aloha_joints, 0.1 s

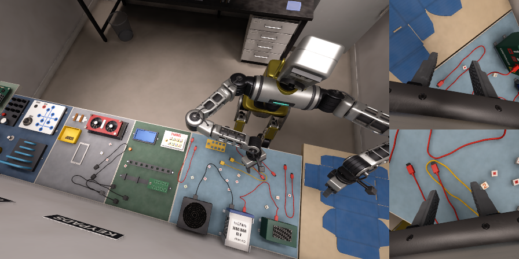R joints 94 37 -93 121 75 -70 47, 415 -44 961, 31 27 -91, 65 -76 0, 54. L joints 116 61 -101 117 83 -89 98, 455 280 1055, 38 15 -91, 66 -74 15, 54. Torso joints 392. Base. Camera 609 -270 1935, -32 -13 -94, -24 97 -5
[2.029, 1.063, -1.761, 2.036, 1.450, -1.562, 1.704, 0.49, 1.646, 0.645, -1.630, 2.110, 1.311, -1.220, 0.812, 0.49, 0.392, 0.000, 0.000, 0.000]

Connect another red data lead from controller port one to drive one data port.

[2.024, 1.081, -1.761, 2.018, 1.432, -1.589, 1.807, 0.46, 1.597, 0.571, -1.644, 2.076, 1.276, -1.161, 0.712, 0.46, 0.392, 0.000, 0.000, 0.000]
